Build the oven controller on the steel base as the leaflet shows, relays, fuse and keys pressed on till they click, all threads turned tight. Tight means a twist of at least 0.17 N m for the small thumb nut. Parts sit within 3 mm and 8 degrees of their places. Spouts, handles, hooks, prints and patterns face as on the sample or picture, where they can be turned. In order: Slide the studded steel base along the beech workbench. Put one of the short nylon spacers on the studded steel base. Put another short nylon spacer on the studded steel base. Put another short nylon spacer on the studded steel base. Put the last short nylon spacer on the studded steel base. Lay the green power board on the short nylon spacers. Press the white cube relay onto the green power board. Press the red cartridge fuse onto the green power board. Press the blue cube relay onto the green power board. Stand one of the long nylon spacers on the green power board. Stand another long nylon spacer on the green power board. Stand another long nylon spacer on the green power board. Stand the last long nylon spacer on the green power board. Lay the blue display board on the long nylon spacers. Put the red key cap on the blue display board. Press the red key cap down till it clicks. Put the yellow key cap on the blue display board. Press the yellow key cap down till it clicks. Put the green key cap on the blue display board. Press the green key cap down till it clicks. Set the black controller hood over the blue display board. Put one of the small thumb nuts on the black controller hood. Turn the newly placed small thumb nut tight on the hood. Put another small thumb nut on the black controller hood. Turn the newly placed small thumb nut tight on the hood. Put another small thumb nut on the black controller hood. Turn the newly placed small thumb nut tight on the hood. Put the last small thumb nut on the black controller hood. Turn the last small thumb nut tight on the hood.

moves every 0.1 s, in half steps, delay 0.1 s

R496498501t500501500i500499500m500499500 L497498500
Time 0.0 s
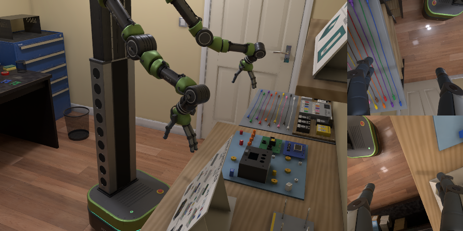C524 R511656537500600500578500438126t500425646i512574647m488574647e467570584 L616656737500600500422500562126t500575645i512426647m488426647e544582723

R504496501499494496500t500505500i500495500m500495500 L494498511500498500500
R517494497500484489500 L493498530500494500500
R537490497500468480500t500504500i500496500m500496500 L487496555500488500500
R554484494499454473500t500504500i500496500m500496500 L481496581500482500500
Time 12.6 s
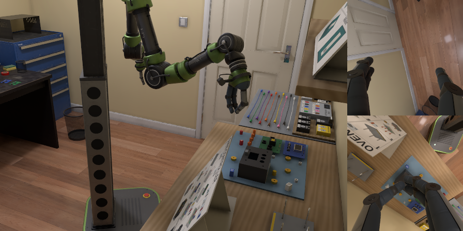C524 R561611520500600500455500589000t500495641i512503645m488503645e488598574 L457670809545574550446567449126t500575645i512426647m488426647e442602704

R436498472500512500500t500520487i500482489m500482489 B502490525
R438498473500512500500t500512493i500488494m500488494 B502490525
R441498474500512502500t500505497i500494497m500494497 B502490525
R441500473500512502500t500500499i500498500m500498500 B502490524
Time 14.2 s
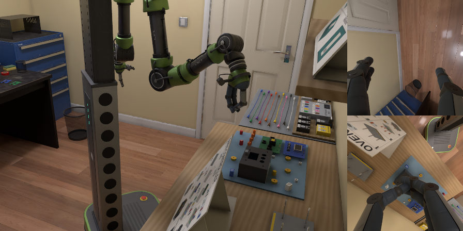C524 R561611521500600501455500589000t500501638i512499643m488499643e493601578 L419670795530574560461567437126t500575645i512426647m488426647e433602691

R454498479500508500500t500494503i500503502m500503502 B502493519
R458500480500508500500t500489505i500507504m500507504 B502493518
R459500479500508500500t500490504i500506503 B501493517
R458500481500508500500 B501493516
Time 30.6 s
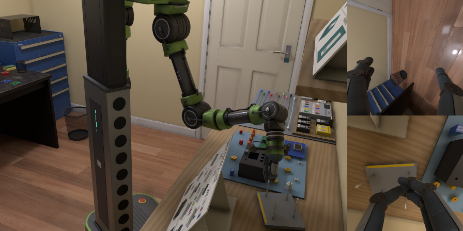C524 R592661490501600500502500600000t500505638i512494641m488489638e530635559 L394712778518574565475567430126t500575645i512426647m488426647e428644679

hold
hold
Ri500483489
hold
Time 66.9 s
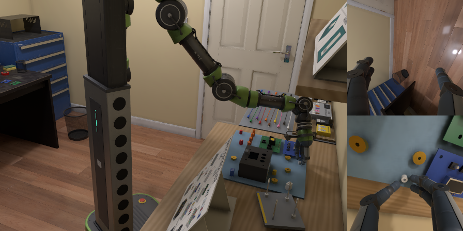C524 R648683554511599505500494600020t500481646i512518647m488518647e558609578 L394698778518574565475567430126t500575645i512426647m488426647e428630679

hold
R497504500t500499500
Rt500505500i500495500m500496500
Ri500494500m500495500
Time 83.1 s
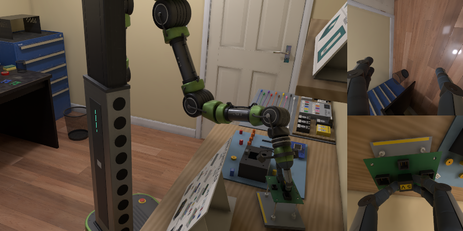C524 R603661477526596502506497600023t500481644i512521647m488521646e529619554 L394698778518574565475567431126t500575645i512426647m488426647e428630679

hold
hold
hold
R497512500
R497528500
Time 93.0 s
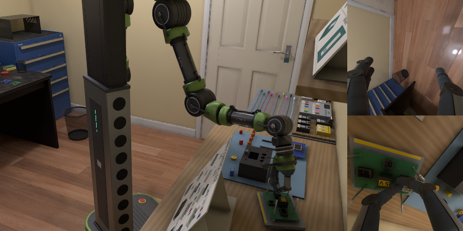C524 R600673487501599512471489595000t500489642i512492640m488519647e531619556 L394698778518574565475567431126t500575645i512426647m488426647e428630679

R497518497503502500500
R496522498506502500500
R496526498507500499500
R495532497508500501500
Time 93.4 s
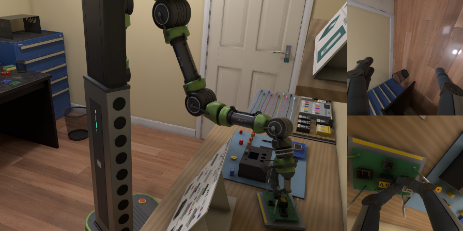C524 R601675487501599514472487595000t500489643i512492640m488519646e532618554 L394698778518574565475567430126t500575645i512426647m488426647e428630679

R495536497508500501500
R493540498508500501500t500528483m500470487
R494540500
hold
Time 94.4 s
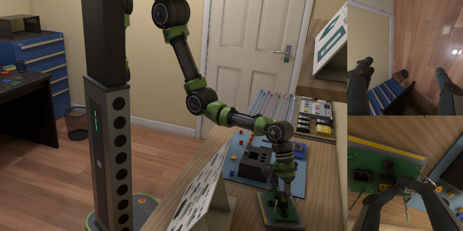C524 R601676486502598518471483594000t500493640i512492640m488523646e533617552 L394698779518574565475567430126t500575645i512426647m488426647e428630679

R498536501
hold
hold
R498524504495500504500
R497514505493500504500
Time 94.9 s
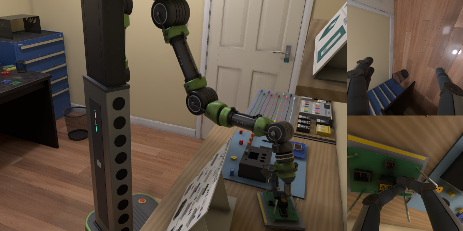C524 R601677486503598518471483594000t500494639i512492640m488524646e534617552 L394698779518574565475567430126t500575645i512426647m488426647e428630679

R497504508490500504500
R498496510490500504500t500516491i500491494m500473491
Rt500506497i500497498m500491498
R498498507t500500499i500501500m500501500
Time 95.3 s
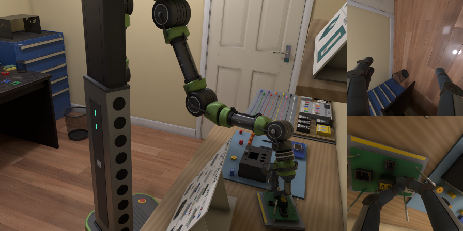C524 R601676486501599514471487595000t500493640i512491640m488523647e532619554 L394698778518574565475567431126t500575645i512426647m488426647e428630679

Rt500499499i500502500m500502500
Rt500499499i500504500m500503499
Rm500503500
Rt500501500i500504501
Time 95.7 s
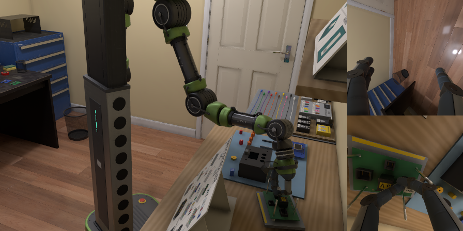C524 R601676486500599512471488595003t500491639i512493639m488527647e532619555 L394697778518574565475567431126t500575645i512426647m488426647e428630679

R497500503i500505502m500501500
R497498503t500500499i500506502m500497500
R497484503i500506503m500495500
R497468503t500499500i500507503m500494500
R498446501t500498500i500507503m500495500
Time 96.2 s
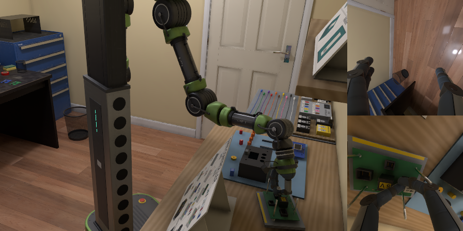C524 R601674487500599512471488595002t500491639i512495639m488525647e532619555 L394698778518574565475567431126t500575645i512426647m488426647e428630679

R498434501i500506502m500495499
R497432505i500504502m500495499
R495442510498500501500t500496501i500507502m500497499
R496464517t500481505i500527505m500508500
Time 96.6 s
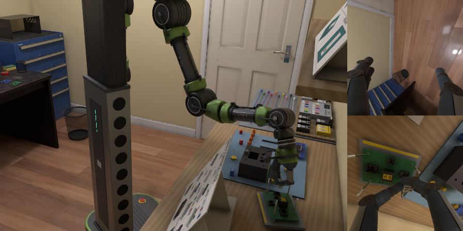C524 R601663487501599512471489595007t500487639i512500641m488522647e532619555 L394698778518574565475567431126t500575645i512426647m488426647e428630679

R497484521500502503500t500475505i500531505m500512499
R497504527500502503500t500480505i500526504
R495514531498502504500t500492502m500506500
R493522535498502504500
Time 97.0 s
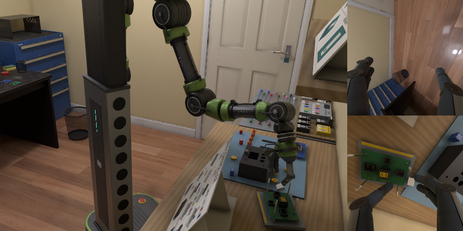C524 R600662492499599511472489595050t500464645i512531647m488533646e532620557 L394698778518574565475567431126t500575645i512426647m488426647e428630679

R493526535i500503500
R495526528
R496526517500500503500m500499500
R497526508t500501500
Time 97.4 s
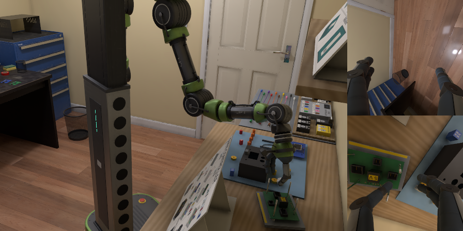C524 R600667497497599511473489596052t500465645i512533647m488534647e530621561 L394698778518574565475567431126t500575645i512426647m488426647e428630679

R497526503
R498528501i500499500
R498530501
R498530501
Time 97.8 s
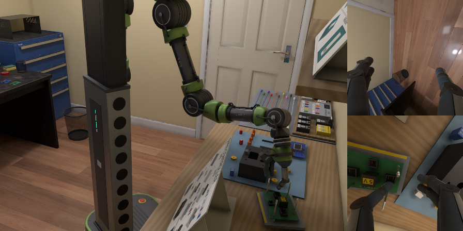C524 R600672497496599511473489596050t500466645i512533647m488533647e529622561 L394698778518574565475567431126t500575645i512426647m488426647e428630679

R498526501
R497516500
R497508500
hold
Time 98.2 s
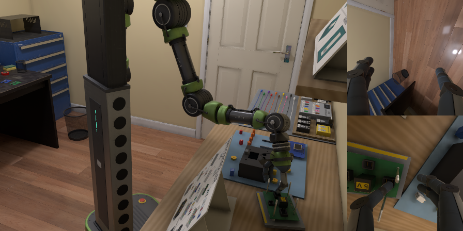C524 R600675497496599511473489596050t500466645i512533647m488533647e529622561 L394698778518574565475567431126t500575645i512426647m488426647e428630679

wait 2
R498496501
R498490501
R498478501
R499466498
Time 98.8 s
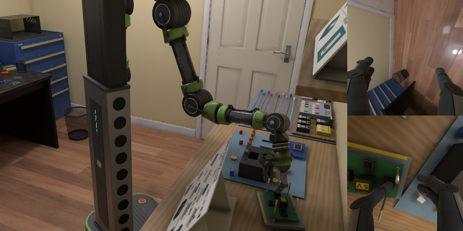C524 R599675497496599511473489596050t500466645i512533647m488533647e529622561 L394698778518574565475567431126t500575645i512426647m488426647e428630679

R499458498
R497458500
R497470500
hold
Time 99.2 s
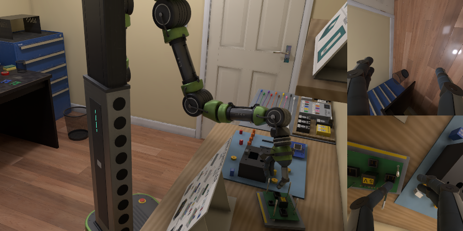C524 R599668497497599511473489596050t500466645i512533647m488533647e529622561 L394698778518574565475567431126t500575645i512426647m488426647e428630679

hold
hold
R507504508499516498500t500504500i500496500m500496500
R515508517496532498500t500505500i500495500m500495500
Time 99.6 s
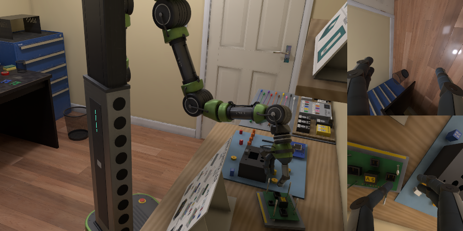C524 R600667497497599511475489596049t500466645i512532647m488532647e530622561 L394698778518574565475567431126t500575645i512426647m488426647e428630679

R529516530494556500500t500505500i500495500m500495500
R539522538492574499500t500502500i500499500m500499500
R544526544492586499500t500509497i500493498m500493498
R545528545490588501500t500503500i500498500m500497500
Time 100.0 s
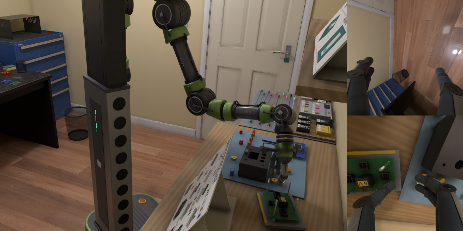C524 R606671503501600507514493599038t500472645i512527646m488528646e535620563 L394698778518574565475567431126t500575645i512426647m488426647e428630679

R545528545491590502500t500510497i500492498m500492498
R544528544491586505500t500498501i500501501m500501501
R537522536493574504500
R529516527495558504500t500495502
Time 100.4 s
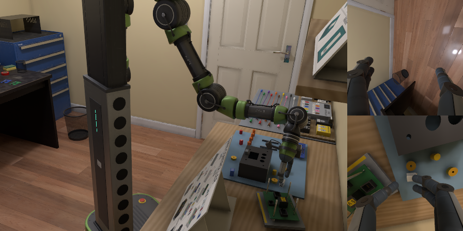C524 R614676511501600501560499580032t500475645i512524646m488525646e546614562 L394698778518574565475567431126t500575645i512426647m488426647e428630679

R516508515498536501500
hold
R498498501500504500500
hold
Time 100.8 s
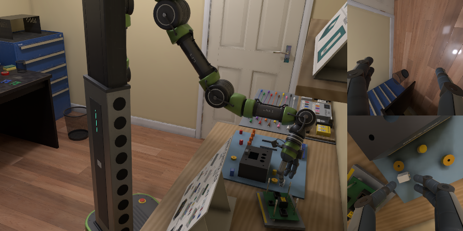C524 R616677513500600500572500569036t500473646i512526647m488526647e551611561 L394698778518574565475567431126t500575645i512426647m488426647e428630679

R497498500
R497500500
R497508500500504500500
R496516498500506500500
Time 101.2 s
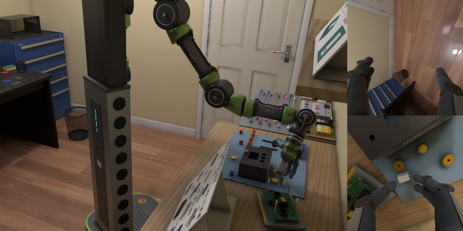C524 R616678513500600500572500569036t500473646i512526647m488526647e551611561 L394698778518574565475567431126t500575645i512426647m488426647e428630679

R497526497500508500500
R496532498
R496530498500504500500
R497520500
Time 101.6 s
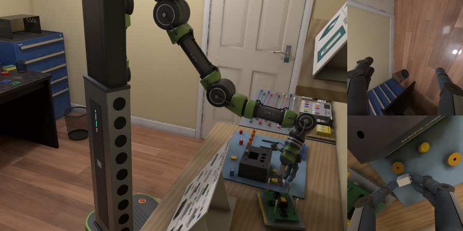C524 R616683512500600500575500566036t500473646i512526647m488526647e552609560 L394698778518574565475567431126t500575645i512426647m488426647e428630679

R499508498
hold
R497500500
Rt500504500i500496500m500495500
Rt500509500i500492500m500492500
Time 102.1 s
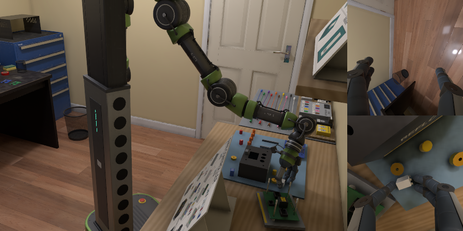C524 R616684512500600500575500566036t500473646i512526647m488526647e553609560 L394698778518574565475567431126t500575645i512426647m488426647e428630679

Rt500504499i500497499m500496499
Rt500508497i500494498m500493498
Rt500511496i500491497m500490497
hold
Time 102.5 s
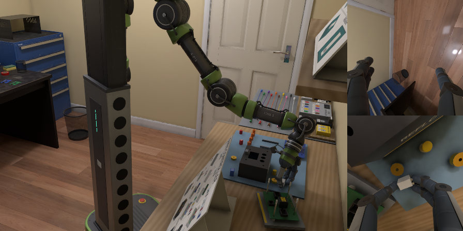C524 R616685512500600500575500566021t500481644i512520646m488519646e553609560 L394698778518574565475567431126t500575645i512426647m488426647e428630679

Rt500507498i500491498
Ri500490498
hold
Ri500489497
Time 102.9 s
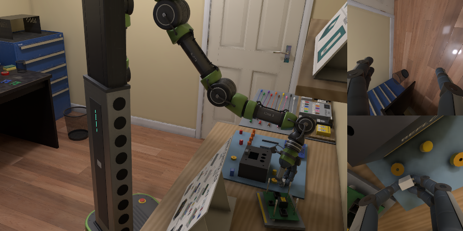C524 R616684512500600500575500566015t500483644i512520646m488512644e553609560 L394698778518574565475567431126t500575645i512426647m488426647e428630679

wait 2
R497484500500500497500
R497468500499500496500
R493448504498504491500
R487440509496512490500
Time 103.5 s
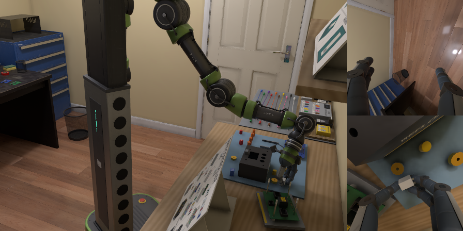C524 R616681512501600500575499566015t500483644i512520646m488512644e551611561 L394698778518574565475567431126t500575645i512426647m488426647e428630679

R486456515495532486500
R489482515497550481500
R504504507500568479500
R517514495502578475500
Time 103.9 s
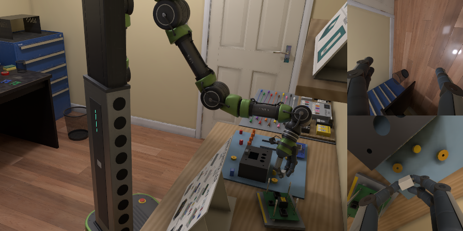C524 R614675515510599496587493550015t500483644i512520647m488512644e546614562 L394698778518574565475567430126t500575645i512426647m488426647e428630679

R531514486504584475500
R534512484506588473500
R531508484510594475500
R522504489513598475500
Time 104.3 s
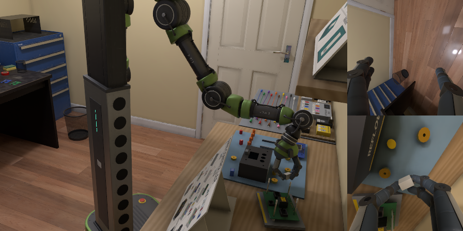C524 R620678513522597490598478502015t500483644i512520647m488512644e549611558 L394698778518574565475567431126t500575645i512426647m488426647e428630679

R512502492517602480500
R502500499519602486500
R491500505525602492500
R482498510527600498500
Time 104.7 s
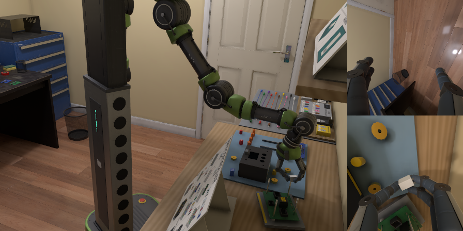C524 R622678511525596485578471444015t500483644i512520646m488512644e549610554 L394698778518574565475567431126t500575645i512426647m488426647e428630679

R475496517528598502500
R467492521528594507500
R463492525526588509500
R463490522525584510500t500505499i500488496
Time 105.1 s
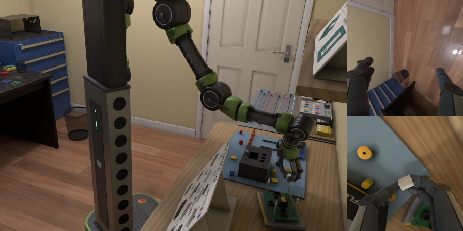C524 R618678514515598489533484407015t500483644i512520646m488512644e544612553 L394698778518574565475567431126t500575645i512426647m488426647e428630679

R479494513522580510500
R502496499518578511500
R528504486515570511500
R544512480511560509500
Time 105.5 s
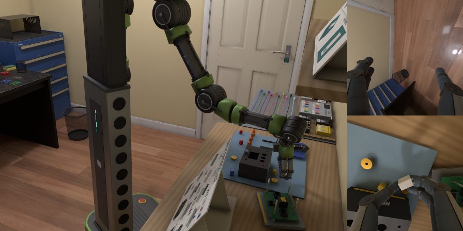C524 R616677516505600496486497401016t500482644i512519646m488511644e543612552 L394698778518574565475567431126t500575645i512426647m488426647e428630679

R537526481508538506500t500507498m500499500
R522534489503520503500
R506532495
R499520498
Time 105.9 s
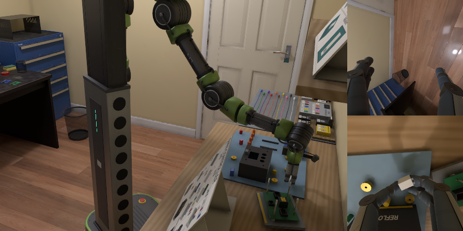C524 R622682514500600500464500407015t500483644i512519646m488511644e548607548 L395698778518574565475567431126t500575645i512426647m488426647e428630679

R497508500
hold
hold
hold
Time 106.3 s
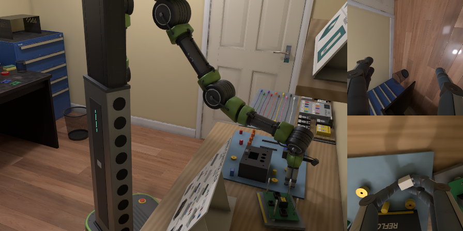C524 R622684514500600500464500407015t500483644i512519646m488511644e548607548 L394698778518574565475567431126t500575645i512426647m488426647e428630679

Rt500504499i500494498
Rt500501500i500499500
Rt500498500i500502500m500502500
Rt500497500i500503500m500503500
Rt500496500i500503500m500505501
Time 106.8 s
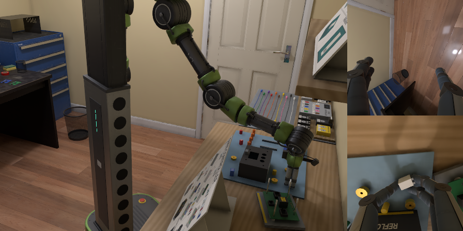C524 R622684514501600500464500407019t500480645i512521647m488512644e548607548 L394698778518574565475567431126t500575645i512426647m488426647e428630679

Rt500494500i500505500m500509501
Ri500503500m500510502
Rt500496501i500502500m500509502
hold
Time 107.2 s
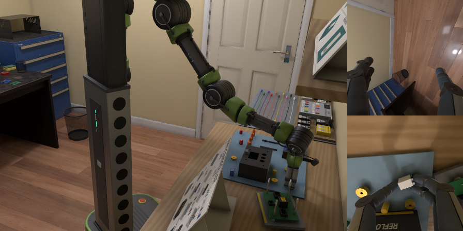C524 R622684514501600500464500407032t500475645i512525647m488522646e548607548 L394698778518574565475567431126t500575645i512426647m488426647e428630679

Rm500504501
Rt500499500
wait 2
Rt500498500i500502500m500502500
R497496497
R497486497
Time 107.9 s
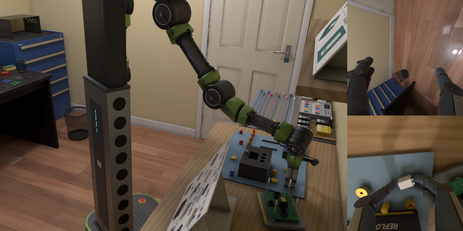C524 R622684514501600500464500407038t500472646i512527647m488527647e548607548 L394698778518574565475567431126t500575645i512426647m488426647e428630679

R497476497
R497466500
R497462503497504497500t500504500i500495500m500496500
R498466504487516488500t500505500m500495500
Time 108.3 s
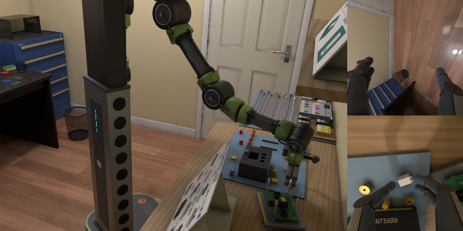C524 R622679513501600499464500407037t500472646i512526647m488527647e547608548 L394698778518574565475567431126t500575645i512426647m488426647e428630679

R498474507476530476500t500505500i500495500m500495500
R496484511464542468500t500505500i500495500m500495500
R499492514454548466500t500502500i500498500m500499500
R499498517447552467500t500505499i500496499m500496499
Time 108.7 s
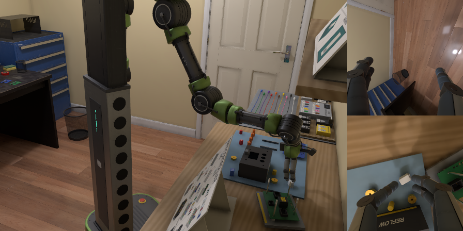C524 R622676514514597479444490418026t500478646i512521647m488521647e534620561 L394698778518574565475567431126t500575645i512426647m488426647e428630679

R502500514442552471500t500502500i500498500m500498500
R502502511441554475500t500505498i500496499m500496499
R504504510439552482500t500501500i500499500m500499500
R505506512438552487500t500499500
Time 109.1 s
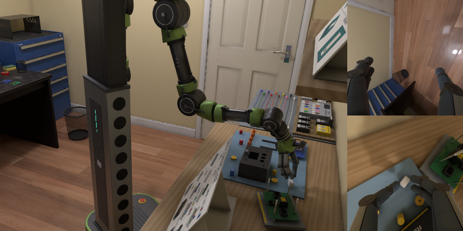C524 R622676515515581443419477446019t500482644i512518646m488518646e522626574 L394698778518574565475567430126t500575645i512426647m488426647e428630679

R508506512438550493500t500498501
R509504511446542497500
R508502509457534500500i500501500
R504498505474520501500
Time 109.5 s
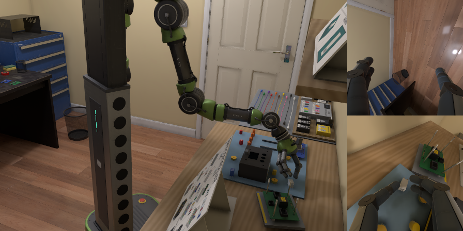C524 R624677517498558418408466478021t500480645i512518646m488518646e526626579 L394698778518574565475567430126t500575645i512426647m488426647e428630679

R501498502486510502500
hold
hold
hold
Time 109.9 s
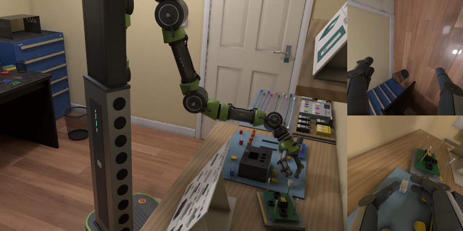C524 R624677517494553415408464485021t500480645i512519646m488518646e528625579 L394698778518574565475567431126t500575645i512426647m488426647e428630679

R497500500
hold
hold
R496500498
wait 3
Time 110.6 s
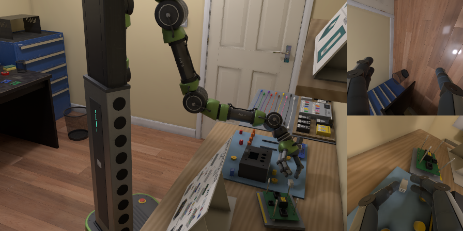C524 R624677517494553415408464485021t500480645i512519646m488518646e528625579 L394698778518574565475567430126t500575645i512426647m488426647e428630679

R498506494502502499500
R498514489
R498526486
R498530489
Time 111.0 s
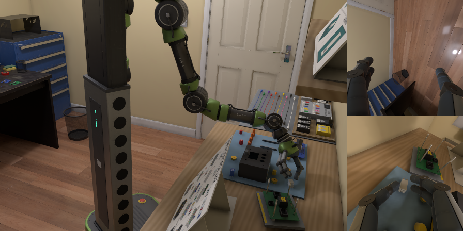C524 R624679516493553416408465485021t500480645i512519646m488518646e529625578 L394698778518574565475567430126t500575645i512426647m488426647e428630679

R499528493
R499520496
R499510498
R497504500
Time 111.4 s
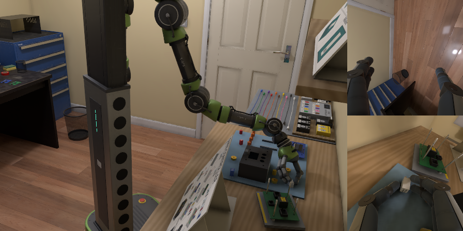C524 R624683515493553416408465485021t500480645i512519646m488518646e530625578 L394698778518574565475567430126t500575645i512426647m488426647e428630679

hold
Rt500504500i500497500m500497500
Ri500496500m500496500
Rt500505500i500496500
Rt500505500i500496500m500496500
